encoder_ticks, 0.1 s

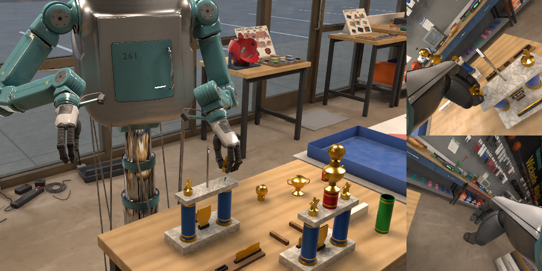R joints 4 43 -25 135 -6 -81 65, 423 -280 321, 34 -3 -94, 88 -34 33, 34, tips 15 22 124, 21 71 125, 4 72 125. L joints 13 13 -33 111 -10 -89 49, 431 150 220, 0 0 -100, -96 -27 0, 18, tips 15 -28 124, 21 -60 125, 5 -62 125. Torso joints 519. Base. Camera 1491 -384 781, -85 37 -36, 39 92 1
2094,2541,1769,3579,1982,1128,2784,34,15,22,124,21,71,125,4,72,125,2196,2199,1674,3306,1931,1033,2600,18,15,-28,124,21,-60,125,5,-62,125,519,0,0,2048

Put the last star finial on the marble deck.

2094,2541,1769,3579,1982,1128,2784,34,14,22,124,21,71,125,4,72,125,2187,2201,1673,3294,1928,1055,2607,3,16,-39,121,21,-53,123,5,-57,123,519,0,0,2048
